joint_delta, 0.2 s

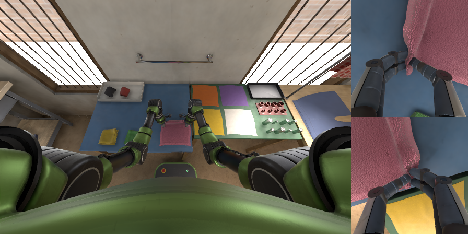R joints -11 13 71 19 -111 21, 502 -91 804, 16 13 -98, 97 -18 14, 0, tips 0 -7 143, 12 9 145, -12 9 145. L joints -10 13 72 19 -111 20, 501 96 804, 17 -13 -98, -97 -19 -14, 1, tips 0 8 142, 12 -11 145, -12 -10 145. Torso joints 719. Base. Head 0 63. Camera 98 0 1705, 45 0 -89, 0 -100 0

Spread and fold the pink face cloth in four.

R499461567497508486500t500507497i500494497m500494498 L501461567496508485499t500495498i500505498m500505498 B500500500 E501500
